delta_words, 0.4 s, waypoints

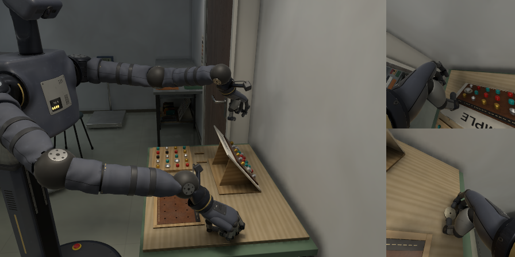R 97 614 666, 5 99 15, 99 -3 -16, 17, tips 17 24 107, 17 68 108, 6 44 71, -10 40 63, -21 39 57. L 183 411 1076, 0 100 1, -70 1 -72, 29, tips 16 -17 107, 16 -78 108, 6 -44 74, -10 -40 66, -21 -39 60. Base. Camera 625, 0 39 92, 100 -1 0

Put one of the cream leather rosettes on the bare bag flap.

R left 2 up 18 away 1 close 15t500506498i501492497m500500496r500500496l500500497 L right 0 close 1t500500500i500501500m500500500r500500499l500500500 B500500500
